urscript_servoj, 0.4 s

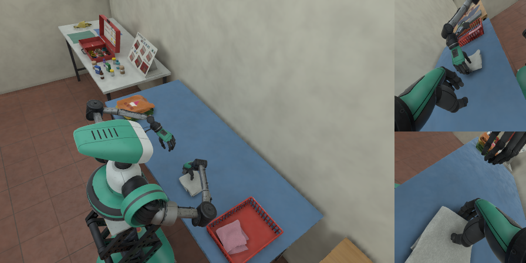R joints 66 25 -79 90 79 -61 -33, 442 42 33, 0 -11 -99, -1 99 -11, 50, tips 15 14 124, 21 79 125, 4 79 125, -13 79 122, -28 81 109. L joints 32 91 -41 123 119 -40 -53, 391 233 141, 7 -15 -99, -41 89 -17, 28, tips 15 -25 124, 21 -69 125, 4 -69 125, -13 -69 122, -27 -71 110. Torso joints 260. Base. Camera -143 -736 1395, 44 56 -70, 82 -56 7
servoj([1.1582, 0.4381, -1.3810, 1.5637, 1.3859, -1.0592, -0.5723]) # right
rq_move(123) # right
set_thumb([0.015, 0.014, 0.124]) # right
set_index([0.021, 0.079, 0.125]) # right
set_middle([0.004, 0.079, 0.125]) # right
set_ring([-0.013, 0.079, 0.122]) # right
set_little([-0.028, 0.081, 0.109]) # right
servoj([0.5527, 1.5964, -0.7195, 2.1523, 2.0752, -0.6977, -0.9193]) # left
rq_move(180) # left
set_thumb([0.015, -0.025, 0.124]) # left
set_index([0.021, -0.069, 0.125]) # left
set_middle([0.004, -0.069, 0.125]) # left
set_ring([-0.013, -0.069, 0.122]) # left
set_little([-0.027, -0.071, 0.110]) # left
set_torso([0.260])
set_base([0.000, 0.000, 0.0000])

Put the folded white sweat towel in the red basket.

servoj([1.1490, 0.4381, -1.3840, 1.5569, 1.3817, -1.0510, -0.5800]) # right
set_ring([-0.013, 0.080, 0.122]) # right
set_little([-0.028, 0.082, 0.109]) # right
set_thumb([0.015, -0.026, 0.124]) # left
set_ring([-0.012, -0.069, 0.121]) # left
set_little([-0.028, -0.071, 0.109]) # left
